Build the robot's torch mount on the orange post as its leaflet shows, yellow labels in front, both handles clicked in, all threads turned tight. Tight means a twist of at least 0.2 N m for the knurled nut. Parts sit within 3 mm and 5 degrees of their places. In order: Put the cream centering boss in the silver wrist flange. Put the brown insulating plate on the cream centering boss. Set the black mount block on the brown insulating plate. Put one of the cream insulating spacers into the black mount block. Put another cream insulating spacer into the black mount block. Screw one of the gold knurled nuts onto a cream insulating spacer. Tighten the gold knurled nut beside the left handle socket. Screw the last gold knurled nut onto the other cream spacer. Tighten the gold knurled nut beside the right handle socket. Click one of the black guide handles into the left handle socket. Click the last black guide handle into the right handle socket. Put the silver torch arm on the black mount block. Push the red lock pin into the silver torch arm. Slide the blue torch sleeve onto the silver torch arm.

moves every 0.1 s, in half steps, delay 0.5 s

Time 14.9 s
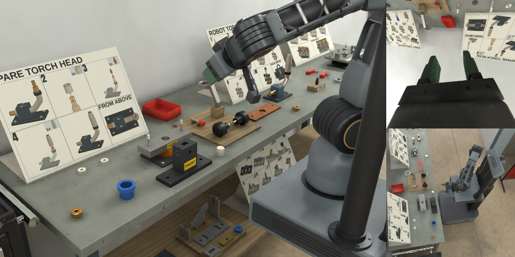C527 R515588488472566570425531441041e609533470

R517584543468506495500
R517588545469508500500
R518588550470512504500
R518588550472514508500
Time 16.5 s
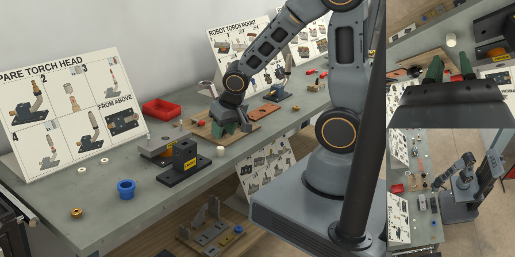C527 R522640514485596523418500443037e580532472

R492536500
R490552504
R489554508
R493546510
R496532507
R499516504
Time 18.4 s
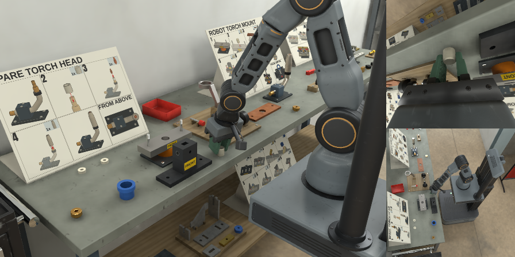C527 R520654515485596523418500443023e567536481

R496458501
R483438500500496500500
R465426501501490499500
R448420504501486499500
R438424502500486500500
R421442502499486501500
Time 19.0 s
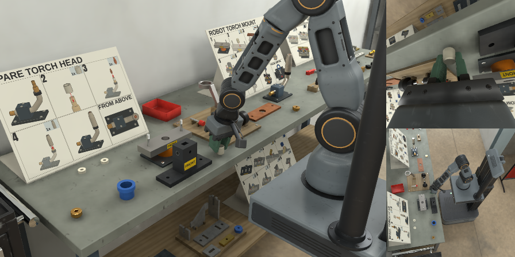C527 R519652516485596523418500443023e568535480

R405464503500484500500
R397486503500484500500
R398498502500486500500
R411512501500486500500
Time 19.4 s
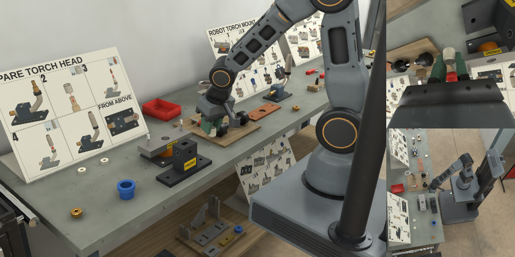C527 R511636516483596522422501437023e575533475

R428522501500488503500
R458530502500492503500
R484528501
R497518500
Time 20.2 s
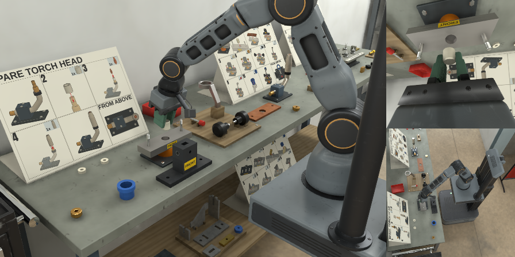C527 R478634516480596518435501424023e556540481

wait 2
R501502499
R500506497
R500508497
R499510499500498500500
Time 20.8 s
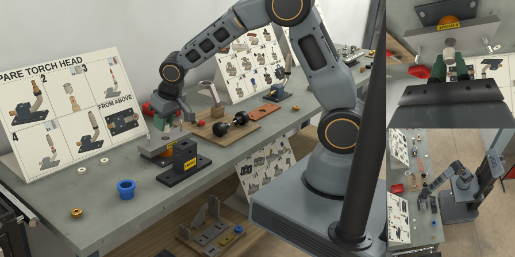C527 R478636516479596518435500424023e554541481

R499510499
R499512496
R500512497
R501510499
R500508500
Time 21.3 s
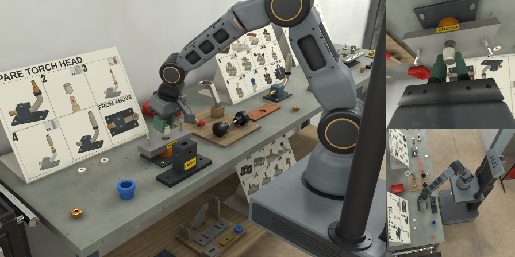C527 R478637515479596518435500424023e554541481

R500510500
R500510500
R500510500
R501512501
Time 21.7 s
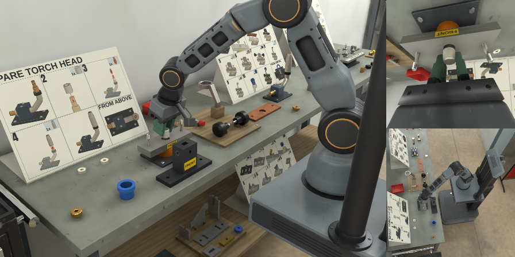C527 R478639515479596518435500424023e553542481

R500510500
R500508500
hold
hold
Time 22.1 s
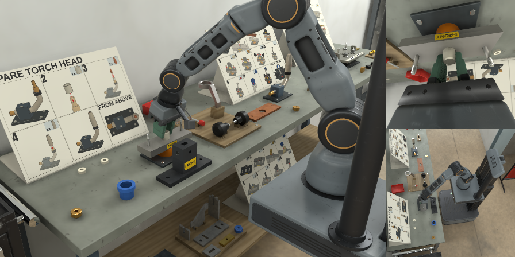C527 R478641515479596518435500424023e552543482

R501502501
R501500501500500500515
hold
hold
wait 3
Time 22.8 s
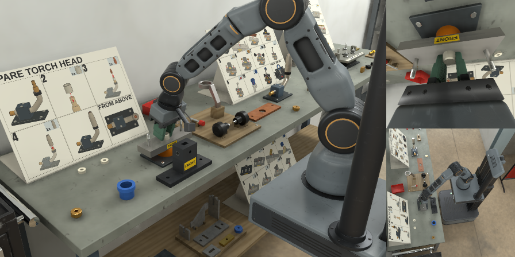C527 R478643515479596518435500424023e551543482

hold
hold
R500478500
R504456504500502500531
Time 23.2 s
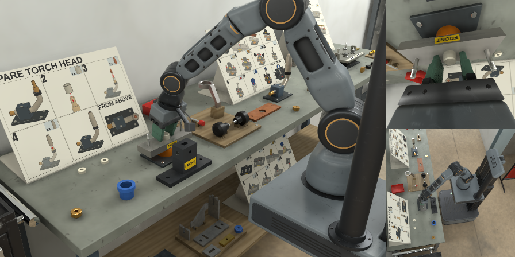C527 R478643515479596518435500424038e551543482

R517442514501508504500
R532444530504518507500
R553456549506526511500
R567472563506532514500
R573482569506534514500
R571484567503534514500
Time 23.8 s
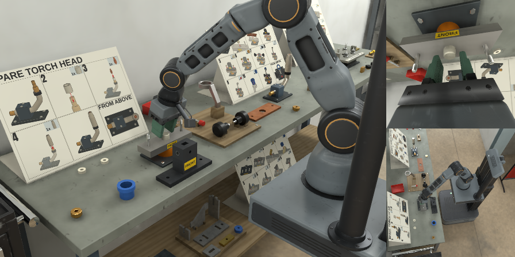C527 R478638515479596518435500424038e553542481

R571486564498534513500
R573488563496534510500
R572492562491534508500
R570494560490536507500
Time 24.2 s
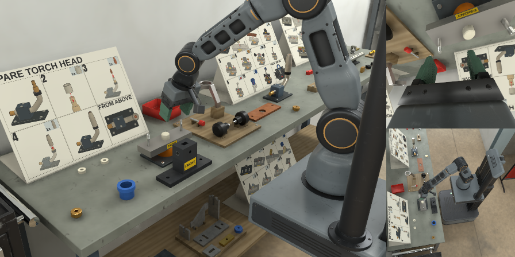C527 R489629524475594525423497436069e564536480

R570498560489536506500
R570498560487534504500
R570500560486534506500
R569502559489536506500
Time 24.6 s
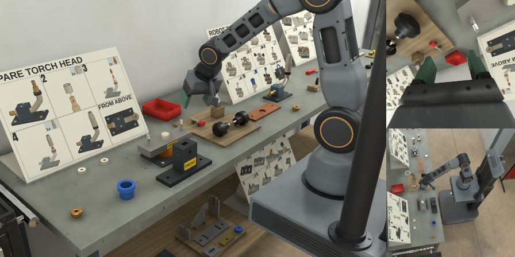C527 R506626540474591531409487460069e574534480

R569504559489536506500
R569506559490534504500
R570510560490534504500
R569514559489536503500
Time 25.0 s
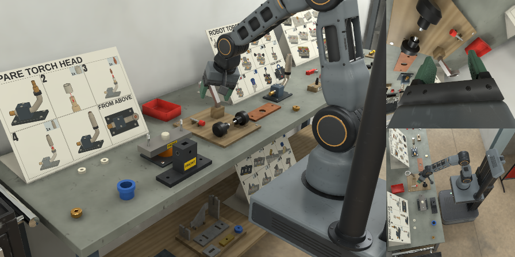C527 R519625551477593529403481483069e577534483

R569518556486536500500
R566520553483532497500
R563524550482530496500
R563526550482530493500
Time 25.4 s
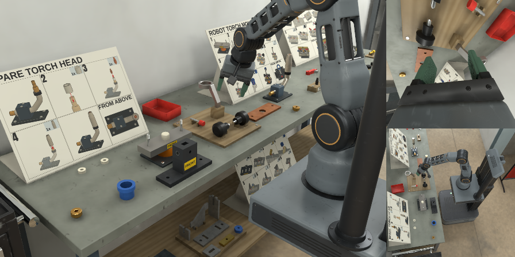C527 R533626564480594526403476510069e579535488

R563528550480530491500
R562528549479530490500
R552534539482528490500
R538538527485522490500
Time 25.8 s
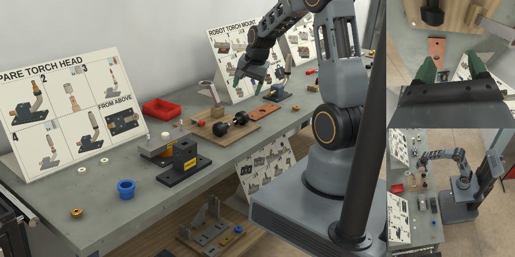C527 R547629576485597520409478537069e580538498

R520538514490514493500
R508532506496508496500
R503518500
hold
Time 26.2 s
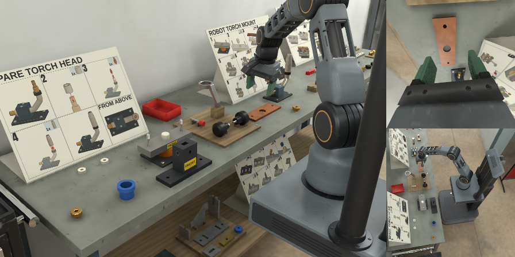C527 R562636588495600506421492560069e581547514

hold
hold
hold
hold
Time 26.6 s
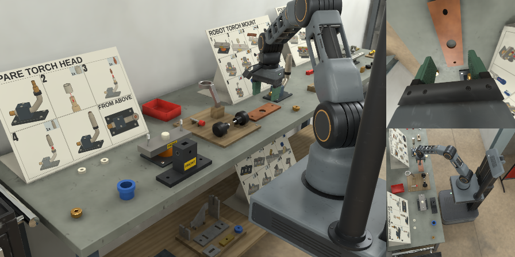C527 R566643591500600500426500568069e581551519

hold
R493516499
R489536497
R489552497
R493556499
R497546500499500501500
R500532500
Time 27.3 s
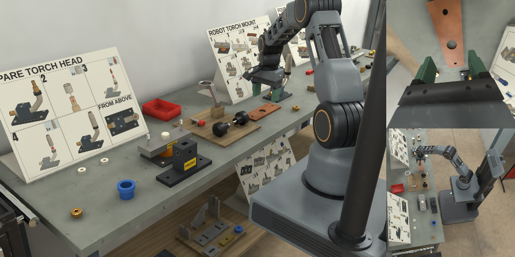C527 R566644591500600500427500568069e580552519

R501516499500500500500
hold
hold
R499500501500500500460
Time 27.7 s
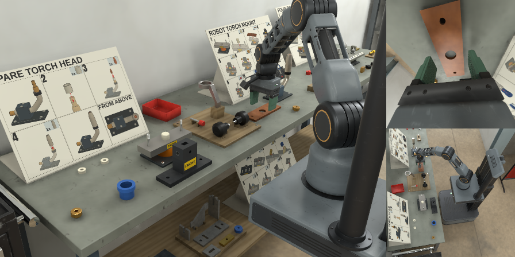C527 R564653590500600500427500568069e579555522

R499500501500500500460
R500500500500500500460
hold
hold
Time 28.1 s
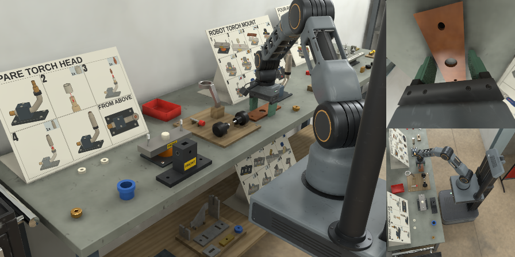C527 R564657590500600500427500568069e579557524

R500500500500500500460
R500500500500500500490
R500500500500500500490
R500500500500500500490
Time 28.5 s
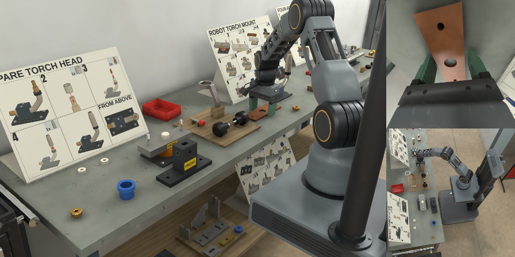C527 R564657590500600500427500568066e579557524

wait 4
R500478500
R499454499
R492430489
R480418477
R471410467
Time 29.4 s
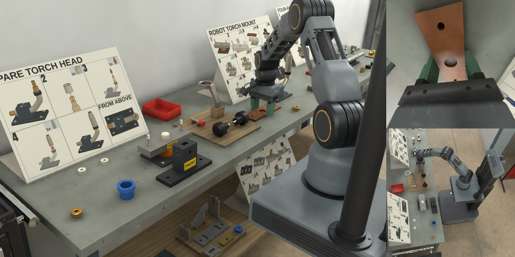C527 R564657590500600500427500568056e579557524

R465410459
R458418449
R450432437
R439456426
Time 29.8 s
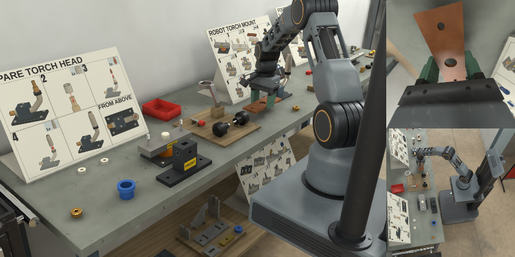C527 R562644588500600500427500568056e579551517

R431478422
R430492417
R430498417500502500500
R429500416
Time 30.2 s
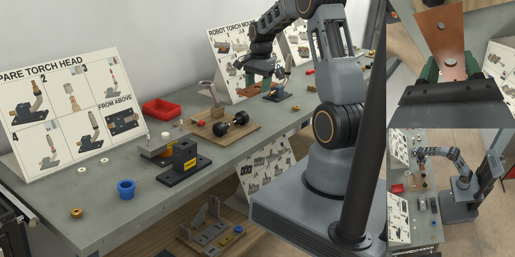C527 R554627577500600500427500568056e578542504

R429502416
R429502416
R429500416
R429500416
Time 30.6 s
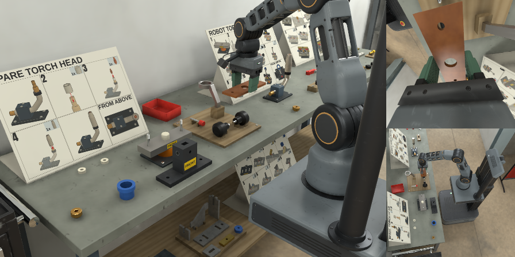C527 R541624562500600500427500568056e576538496

R429500416
R429500416
R429500416
R430502417499500501500
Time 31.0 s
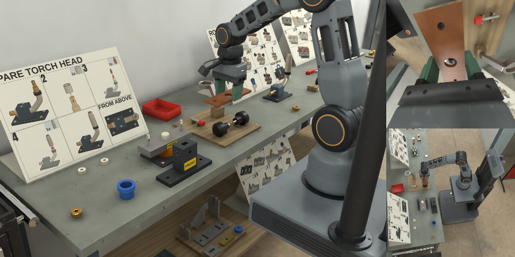C527 R525624542501600501427500569056e574535486

R432504419
R438512429
R450520440
R471528464
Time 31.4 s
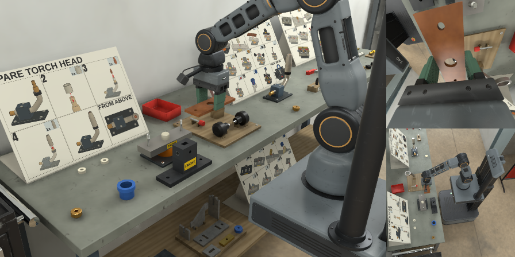C527 R512624526501600501427500569056e572535482

R486530486
R497520497
hold
R500500500
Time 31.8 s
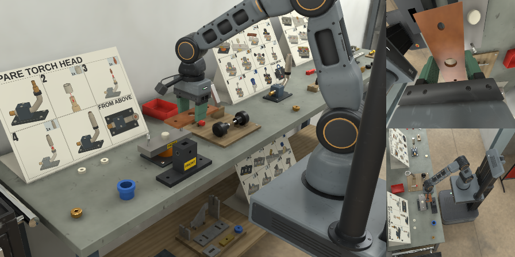C527 R499626510501600500427500569056e566535478

hold
hold
hold
hold
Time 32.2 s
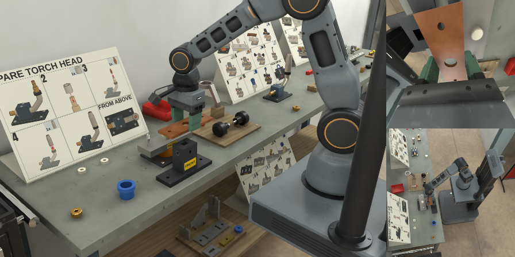C527 R496631506500600500427500568056e562537479

R482500507
R459500515
R440502522
R436502523
R449506519
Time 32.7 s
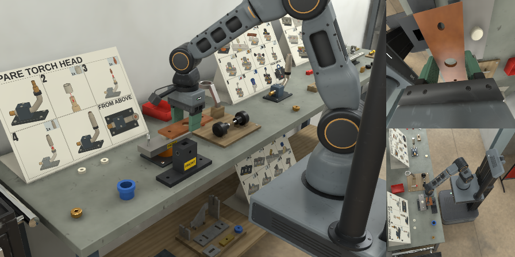C527 R496631507500600500427500569056e562537479

R467510512
R486506506
hold
hold
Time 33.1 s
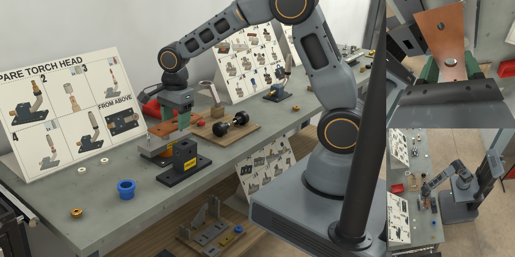C527 R485631510501600500427501568056e554542482

hold
hold
R500500500499500501500
R499502501
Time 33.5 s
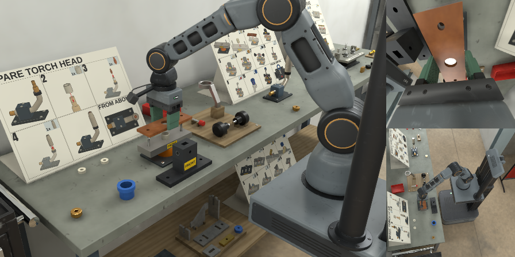C527 R480632512500600500427500568056e550544484

R499504501
R500506500500498500500
R501510499
R500512500
R500510500
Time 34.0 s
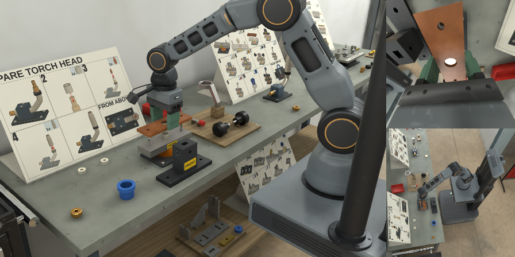C527 R480633512500600500427500568056e550544484

R500510500
R500510500
R500510500
R500510500
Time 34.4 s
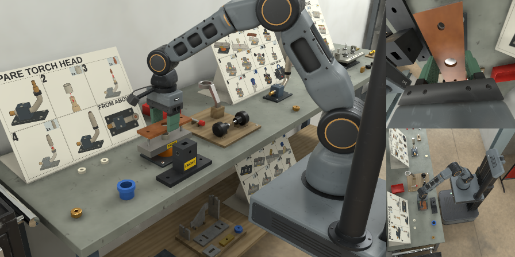C527 R480635512500600499427500568056e549545484

R500510500
R500510500
R500510500
R500510500
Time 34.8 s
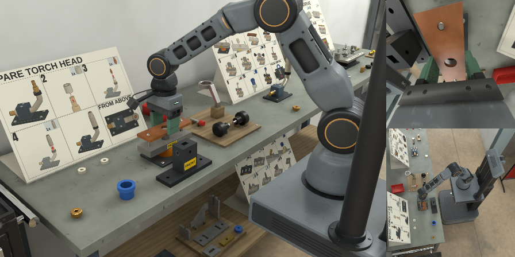C527 R480637512500600499427500568056e548545484

R500510500
R501510499
R501510499
R500510500
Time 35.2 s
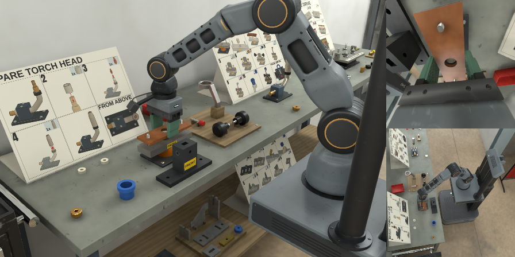C527 R480639512500600499427500568056e547546485

R500510500
R500510500
R500510500
R500508500
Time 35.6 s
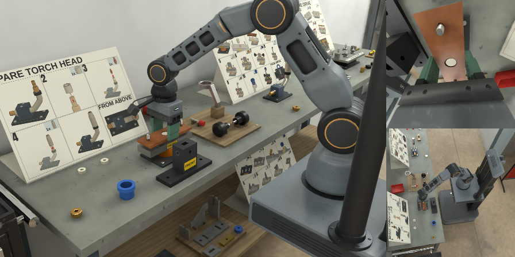C527 R480642512500600500427500568056e547547485

hold
hold
R500504500
R500502500499500501510
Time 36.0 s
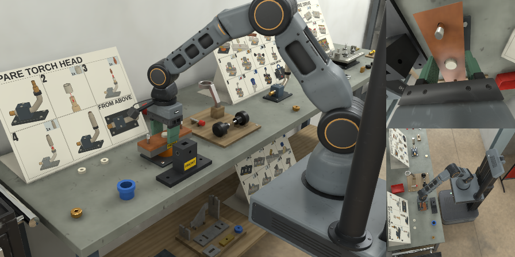C527 R480644512500600500427500568056e546548485

hold
hold
hold
R500500500
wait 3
R501478499
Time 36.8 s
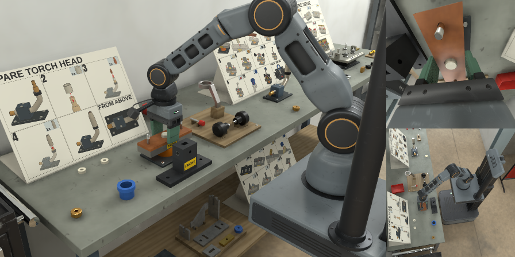C527 R480644512500600500427500568060e546548485

R503456497500496500503
R506438492506480503500
R513434482508460506500
R523440469511442506500
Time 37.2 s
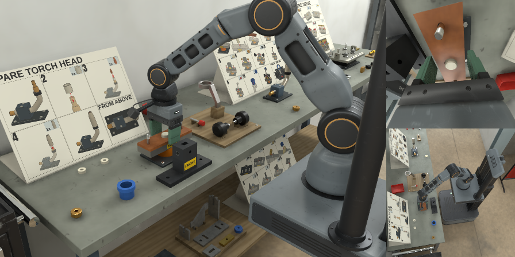C527 R480644512500600499427500568066e546547485

R532452461515430507500
R534468455517426506500
R537478449518426504500
R539488448520426503500
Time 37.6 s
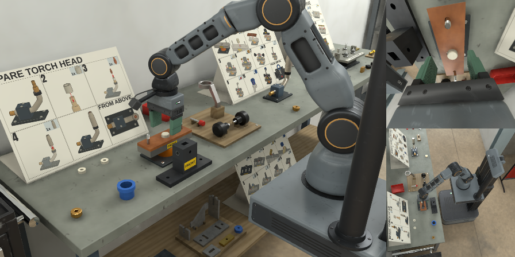C527 R482632510497600502417497556068e552542482

R539494448521426502500
R542498448523426500500
R540502449524428499500
R530510459523436497500
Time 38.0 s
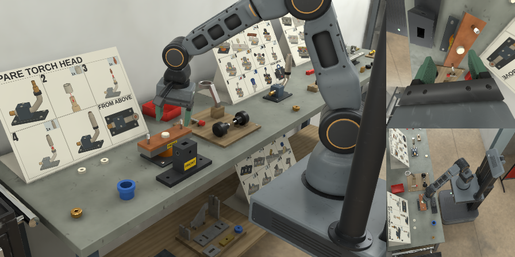C527 R488625502490599509401489513069e562537476

R519520473521446496500
R506528489514462497500
R499526499507480499500
R497516503503492500500
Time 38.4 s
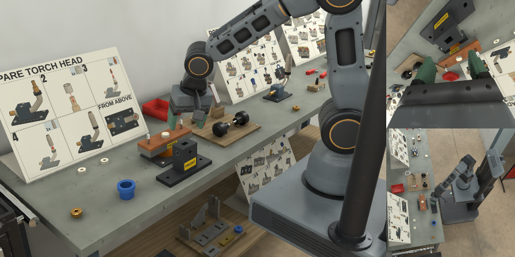C527 R498624490480596519413491451069e579532468

hold
hold
hold
R499500501
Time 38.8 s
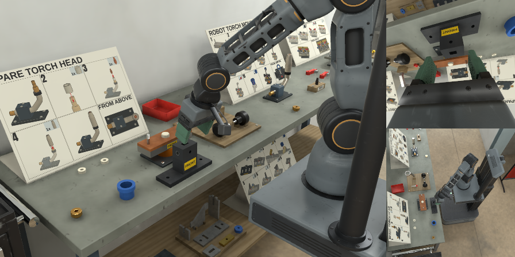C527 R500629486475594523431500428069e580531468

hold
hold
hold
R496514501
R489530503501500499500
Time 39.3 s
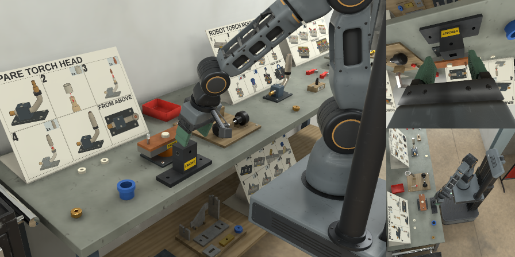C527 R500630487475594523432500427069e579532468

R484544507
R484550510
R487552513
R489550511
R491538508
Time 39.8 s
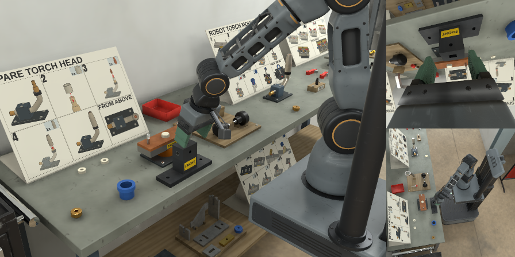C527 R499631487475594523432500427069e578532468

R494526506
R497514503499500499500
R499504501
R500500500500500500500
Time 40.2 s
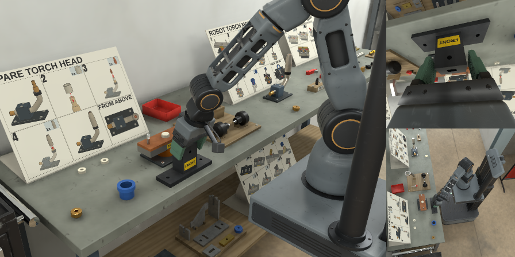C527 R495643489476594524432501427069e565535470

R500500500500500500460
R500500500500500500460
R500500500500500500460
hold
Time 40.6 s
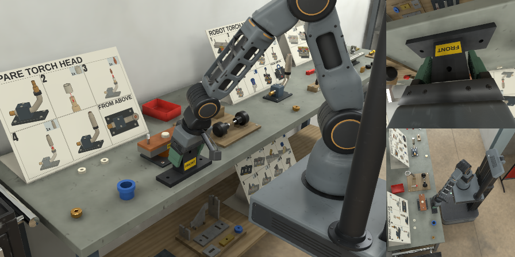C527 R494647490476594523431501427069e561536471

hold
R501500501500500500460
R501500501500500500490
R501500501500500500490
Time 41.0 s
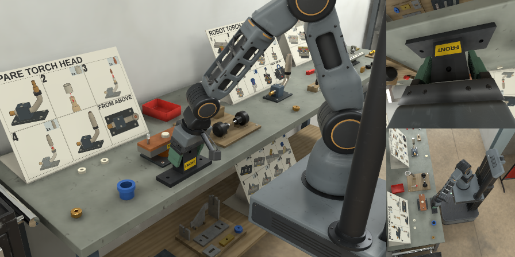C527 R494647490476594524432501427069e561536471

R501500501500500500490
hold
hold
hold
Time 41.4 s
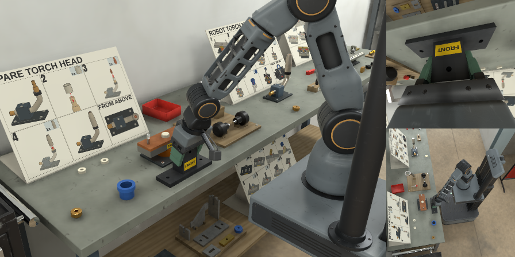C527 R494647490476594523432501427056e562536471

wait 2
R499478501
R497454503
R494424508
R494402517
R488396531
R485404542501500501500
R484418549
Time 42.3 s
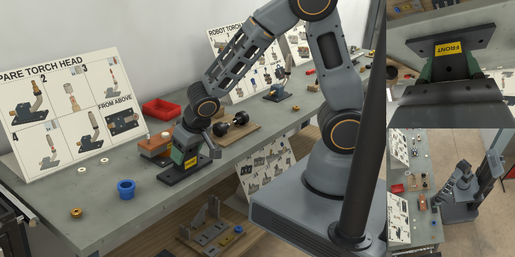C527 R494643490476594523432501427056e565535470

R485436548
R490474530
R494510511
R499516501501502501500
